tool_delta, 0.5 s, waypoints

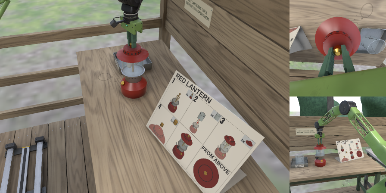R -60 528 953, 0 100 0, -59 0 81, 22. Camera 800, 0 66 75, 100 0 0

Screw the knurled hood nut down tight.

R500500500500500586478
